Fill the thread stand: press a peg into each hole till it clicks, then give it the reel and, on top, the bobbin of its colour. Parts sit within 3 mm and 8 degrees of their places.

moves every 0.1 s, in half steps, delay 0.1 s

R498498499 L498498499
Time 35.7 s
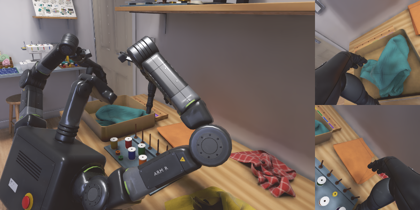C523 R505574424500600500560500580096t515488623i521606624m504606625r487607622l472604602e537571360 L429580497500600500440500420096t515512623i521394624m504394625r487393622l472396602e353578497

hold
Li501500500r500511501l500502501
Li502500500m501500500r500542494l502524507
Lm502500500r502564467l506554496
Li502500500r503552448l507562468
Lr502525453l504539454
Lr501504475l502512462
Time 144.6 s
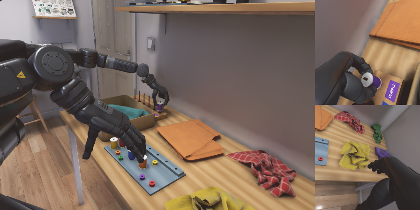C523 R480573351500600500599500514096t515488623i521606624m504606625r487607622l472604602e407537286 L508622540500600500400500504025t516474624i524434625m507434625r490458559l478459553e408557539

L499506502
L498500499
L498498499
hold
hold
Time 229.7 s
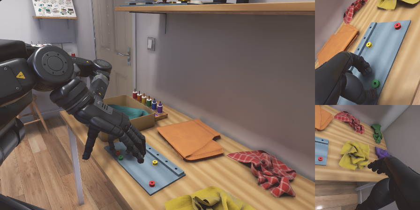C523 R480573351500600500599500514096t515488623i521606624m504606625r487607622l472604602e407537286 L468630433500600501400500495036t515478625i524427626m506428626r490460566l479461559e432567509

hold
hold
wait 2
L500498504
hold
hold
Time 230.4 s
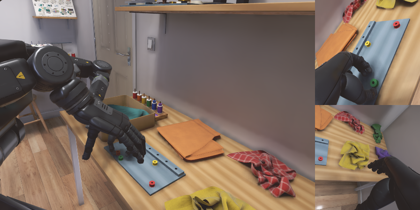C523 R480573351500600500599500514096t515488623i521606624m504606625r487607622l472604602e407537286 L468630433500600500400500495036t515478625i524427626m506428626r490460566l479461559e432567509

L499498502
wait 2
L499514502t500494500i500506500m500505500
L499526502
L496526503i500506500m500505500
L497514501t500495500i500506500m500506500
Lt500495500i500506500m500505500
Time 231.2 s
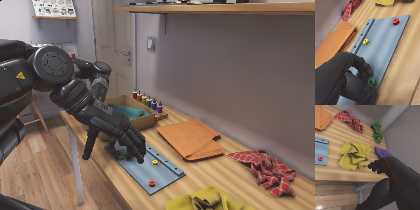C523 R480573351500600500599500514096t515488623i521606624m504606625r487607622l472604602e407537286 L468634433500600500400500495025t515473625i524434626m506433626r490460566l479461559e431569509

Li500506500m500506500
Lt500495500i500507500m500506500
Lt500495500i500507500m500506500
Lt500498499i499502499m500501499
Lt501493498i499503498m500502498r500500499l500499499
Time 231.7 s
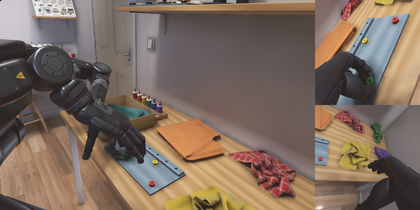C523 R480573351500600500599500514096t515488623i521606624m504606625r487607622l472604602e407537286 L468635433500600500400500495013t515469625i525442627m506440626r490460566l479461559e431569509

Lt501492497r500500497l500500498
L499500502t501492498i499504499m500503499l501500497
Lr500500497l501500497
L497500501m500504499r500500497
L497500501
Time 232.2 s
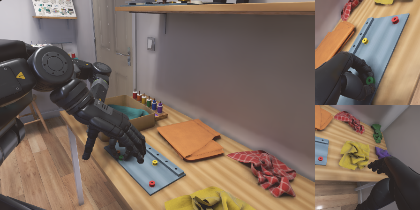C523 R480573351500600500599500514096t515488623i521606624m504606625r487607622l472604602e407537286 L468635433500600500400500495013t515468624i524441626m506440625r491460563l479461556e431569509

Lr499499497l500499498
hold
hold
L499490502
L499478502
L501454503e506474506
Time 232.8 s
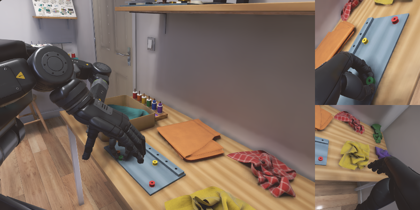C523 R480573351500600500599500514096t515488623i521606624m504606625r487607622l472604602e407537286 L468634433500600501400500495013t515468624i524441626m506440626r490459560l479460554e432569509

L500436509e505462512
L503424531e496452532
L508422559e482444558
L515434588
L517454603499502502500
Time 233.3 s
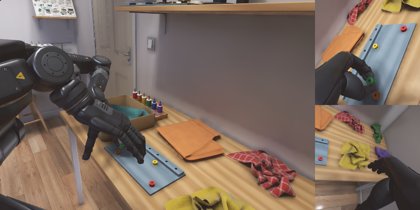C523 R480574351500600500599500514096t515488623i521606624m504606625r487607622l472604602e407537286 L470618440500600500400500495013t515468624i524441626m506440626r490459560l479460554e429558519

L518470613
L518478613500502500500e429474580
L520480614500502500500e425474575
L519480611500504500500e426472564
L520480614e424478559
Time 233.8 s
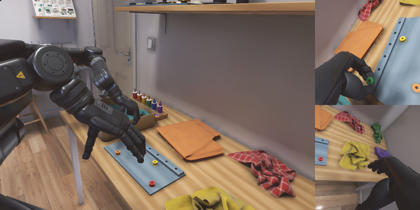C523 R480573351500600500599500514096t515488623i521606624m504606625r487607622l472604602e407537286 L474612467499600500400499497013t515468624i524441626m506440626r490459560l479460554e411551538

L518480613e426480551
L518482613500502500500e431482542
L520480614e434480537
L520480614500502500500
L520480614
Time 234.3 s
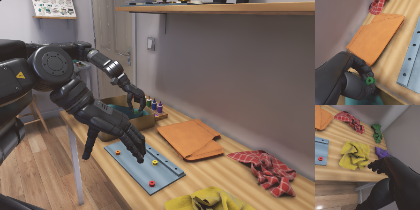C523 R480573351500600500599500514096t515488623i521606624m504606625r487607622l472604602e407537286 L479607495500600500400500499013t515468624i524441626m506440626r490459560l479460554e395546548

L518480613501502498500
L518480613501502498500
L519480611500502500500
L521480612500502500500
L521480612500504500500e489490503
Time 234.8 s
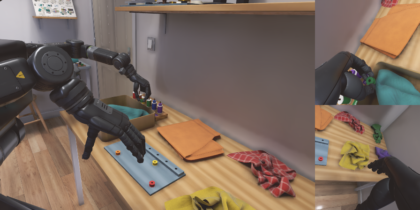C523 R480573351500600500599500514096t515488623i521606624m504606625r487607622l472604602e407537286 L484603523500600500400500500013t515468624i524441626m506440626r490459560l479460554e387545551

L520480614
L518480613
L517486610501502498500
L518502604
L517520594503502499500
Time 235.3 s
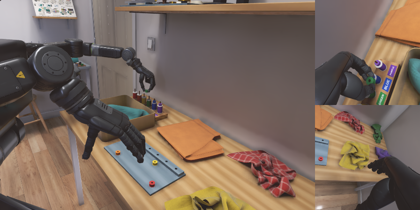C523 R480573351500600500599500514096t515488623i521606624m504606625r487607622l472604602e407537286 L489599550500600499400500502013t515468624i524441626m506440626r490459560l479460554e388545551

L512540566502502501500
L506548540
L501544514
L498528504
L499512497
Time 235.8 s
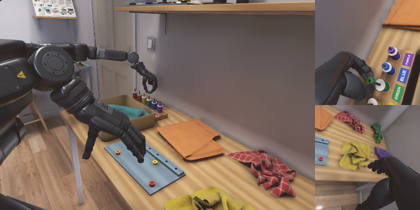C523 R480573351500600500599500514096t515488623i521606624m504606625r487607622l472604602e407537286 L491609563500600500400500503013t515468624i524441626m506440626r490459560l479460554e393550549

hold
L498498499
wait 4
L499496497
hold
L499496497
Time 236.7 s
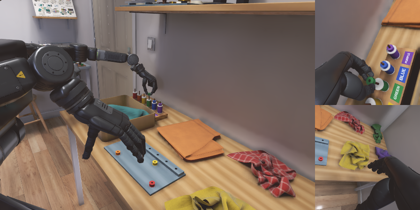C523 R480573351500600500599500514096t515488623i521606624m504606625r487607622l472604602e407537286 L491610562500600500400500503013t515468624i524441626m506440626r490459560l479460554e392550549

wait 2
L498500499
L498504499
L498510499
L498516499e503500499
L498526499e505504498
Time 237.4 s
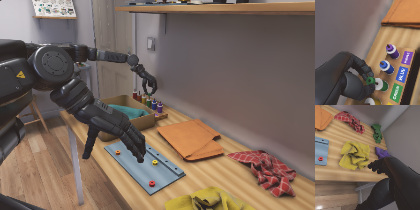C523 R480573351500600500599500514096t515488623i521606624m504606625r487607622l472604602e407537286 L491611562500600500400500503013t515468624i524441626m506440626r490459560l479460554e393550549

L500530500e506508497
L498526499
L498516499
hold
L500500500
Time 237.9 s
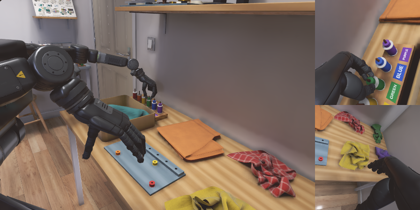C523 R480573351500600500599500514096t515488623i521606624m504606625r487607622l472604602e407537286 L491618562500600500400500503013t515468625i524441626m506440625r490459560l479460554e393552548

hold
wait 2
L498498499500502500500t500497499i500502499m500501499
L498498499500504500500t500499500i500501500m500501500
L498498499500504500500t500501500i500499500m500499500
L498498499500504500500t500502500i500498500m500498500
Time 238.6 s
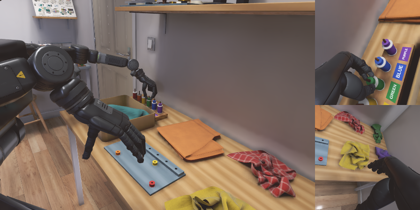C523 R480573351500600500599500514096t515488623i521606624m504606625r487607622l472604602e407537286 L491618562500600500400500505014t515469625i524441626m506440626r490459560l479460554e394552548

L498498499500504500500t500502500i500497500m500497500
L498496499500504500500t500503500i500497500m500497500
L500490500t500507500i499490500m500492500r500500502l500500502
L500482500t500508500i500489500m500490500r500501503l500500503
L498464499m500492500r500502503
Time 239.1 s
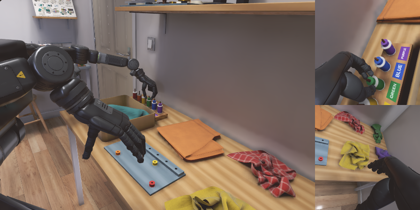C523 R480573351500600500599500514096t515488623i521606624m504606625r487607622l472604602e407537286 L491617562500600500400500507026t515474625i524433626m506433626r490459561l479460555e394552548

L498446495r500501503l500500502
L501430473500504500500i500499500l500500502
L503430445500508500500r500500502
L507452413500514500500
L509480393500516500500r500499501l500500501e500486500
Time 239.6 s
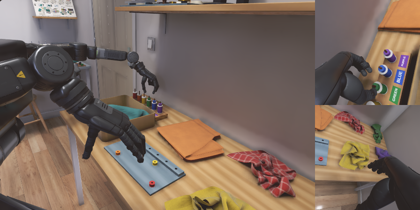C523 R480573351500600500599500514096t515488623i521606624m504606625r487607622l472604602e407537286 L492603556500600500401500511037t514479625i524427626m506427626r490461565l478460558e392547549

L510502382500518500500r500499501e514492496
L510510382500518500500e517496494
L510514382500518500500l501501501e524502490
L510516382498518499500e530504487
L510516382498516499500e534504484
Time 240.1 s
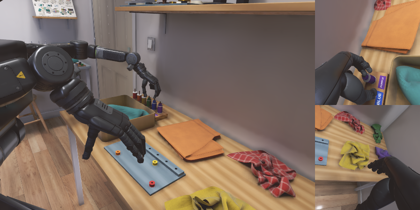C523 R480573351500600500599500514096t515488623i521606624m504606625r487607622l472604602e407537286 L494605527500600500403500526037t514479625i524427626m506427626r490460566l478461559e396547547

L510516382500516500500e541504479
L510516382500518500500e546506475
L509514384500518500500e544506474
L509514384500518500500e549508470
L509514384500518500500e554508464
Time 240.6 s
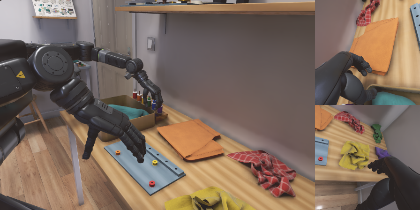C523 R480573351500600500599500514096t515488623i521606624m504606625r487607622l472604602e407537286 L497609498500600500408500539037t514479625i524427626m506427626r490460566l479461560e407548541

L509514384498518499500e554508459
L509514384498518499500e555508455
L509514384500516500500e558510448
L508516386500516500500e559512443
L508516386500518500500e556514440
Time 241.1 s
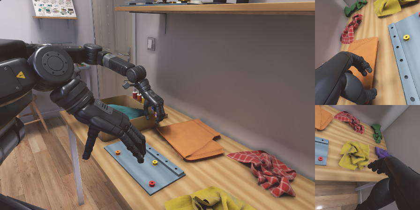C523 R480573351500600500599500514096t515488623i521606624m504606625r487607622l472604602e407537286 L500613470500600500415500553037t514479625i524427626m506427626r490460566l479461560e421550530

L508514386498518499500e553514436
L509514384498518499500e553514429
L508516386498516499500e548516426
L508524390500516500500e543520421
L506534401500514500500e538526423
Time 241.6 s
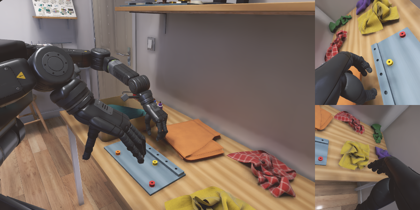C523 R480573351500600500599500514096t515488623i521606624m504606625r487607622l472604602e407537286 L502618441499600500424500565037t514479625i524427626m506427626r490460566l479461560e434554512

L504546422500512500500e527532435
L504550452499508497500e514532453
L501544478
L499532493
L498516499
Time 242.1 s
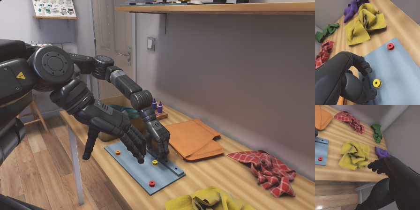C523 R480573351500600500599500514096t515488623i521606624m504606625r487607622l472604602e407537286 L504629426500600500429500570037t514479625i524427626m506427626r490460566l479461560e437561501

hold
hold
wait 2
L498498504
L497498505
hold
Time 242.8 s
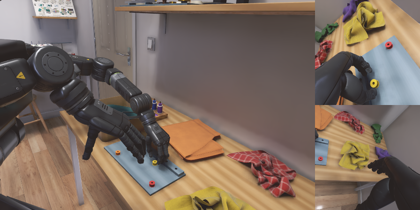C523 R480573351500600500599500514096t515488623i521606624m504606625r487607622l472604602e407537286 L504630426500600500429500570037t514479625i524427626m506427626r490460566l479461560e437561501

hold
hold
L497512501t501496500i500505500m500503500
L497526501t501494500i500507500m500506500
L497526501t500494500i500507500
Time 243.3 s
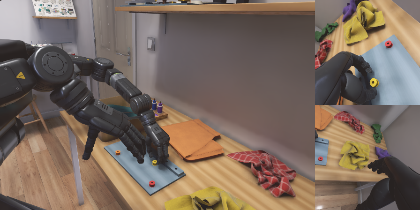C523 R480573351500600500599500514096t515488623i521606624m504606625r487607622l472604602e407537286 L503633427500600500429500570031t515476625i524431626m506430626r490460566l479461560e437563501

L499514502t500495500i500507500m500506500
Lt500495500i500507500m500506500
Lt500495500i500507500m500506500
Lt500495500i500508500m500506500
Lt500495499i500508499m500506499
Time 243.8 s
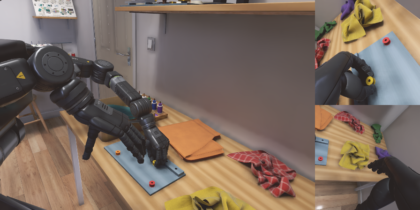C523 R480573351500600500599500514096t515488623i521606624m504606625r487607622l472604602e407537286 L503635427500600500429500570015t515470625i524441626m506439626r490460566l479461560e437564500

Lt500497499i499503499m500502499
Lt501492498i499503498m500502498r500500499l500500499
Lr500500497l500500497
L499492502t501492498
L499482502i499504499r500500497
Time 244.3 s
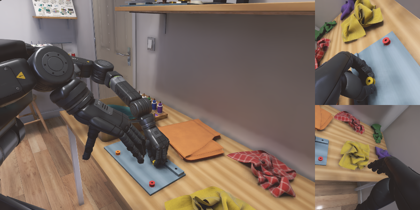C523 R480573351500600500599500514096t515488623i521606624m504606625r487607622l472604602e407537286 L503635427500600500429500570013t515469625i524442626m506439625r490460563l479461557e437564500

L497466505m500503499r500500497l501499498
L496448511500498500500
L495436534500496500500r500499498l500499498e494460536
L490432563500492500500e484452558
L486444593500488500500
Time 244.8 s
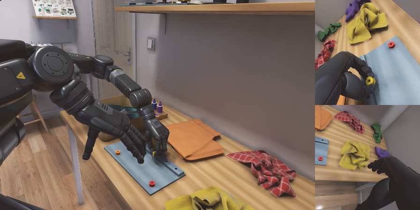C523 R480573351500600500599500514096t515488623i521606624m504606625r487607622l472604602e407537286 L503623432500600500427500568013t515468625i524442626m507439625r490459560l478460555e435557507

L482458607500484500500r500499498l500500499
L481472613499484502500
L481476613499484502500
L483480614500484500500e446482569
L483480614500484500500
